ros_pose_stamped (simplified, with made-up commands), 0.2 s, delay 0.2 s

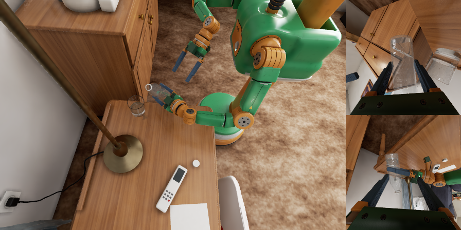R 344 96 668, 46 56 -69, -67 73 14, 80. L 447 134 578, 64 -71 -29, 51 68 -53, 58. Camera 375 610 1235, -1 -47 -88, -100 -6 4
right_pose: {position: {x: 0.3440, y: 0.0961, z: 0.6680}, orientation: {x: -0.311, y: 0.866, z: 0.200, w: 0.337}}
right_gripper: {position: 0.0800}
left_pose: {position: {x: 0.4471, y: 0.1340, z: 0.5782}, orientation: {x: 0.100, y: 0.797, z: -0.389, w: 0.451}}
left_gripper: {position: 0.0580}

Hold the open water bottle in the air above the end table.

right_pose: {position: {x: 0.3655, y: 0.1307, z: 0.6813}, orientation: {x: -0.408, y: 0.749, z: 0.268, w: 0.447}}
left_pose: {position: {x: 0.4298, y: 0.1644, z: 0.5861}, orientation: {x: 0.202, y: 0.790, z: -0.288, w: 0.502}}
left_gripper: {position: 0.0554}
